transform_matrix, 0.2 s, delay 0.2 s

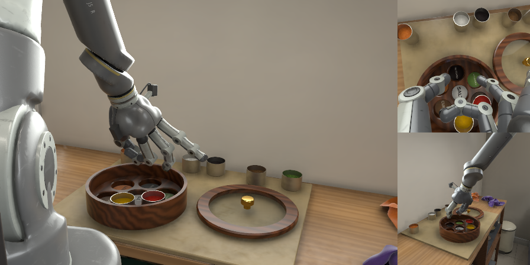R 650 -10 110, 38 -21 -90, -41 -91 4, 57, tips 0 -41 176, 30 126 155, 0 39 178, -30 -25 119. Base. Camera -248 -234 498, 94 12 -33, 14 -99 3
matrix: 0.829 -0.413 0.377 0.650 -0.355 -0.910 -0.215 -0.010 0.432 0.044 -0.901 0.110; gripper: 0.057; thumb: 0.000 -0.041 0.176; index: 0.030 0.126 0.155; middle: 0.000 0.039 0.178; ring: -0.030 -0.025 0.119
base: 0.000 0.000 0.000

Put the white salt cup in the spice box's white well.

matrix: 0.739 -0.560 0.374 0.738 -0.477 -0.827 -0.297 -0.042 0.476 0.041 -0.878 0.108; gripper: 0.056; thumb: 0.000 -0.042 0.176; index: 0.030 0.126 0.156
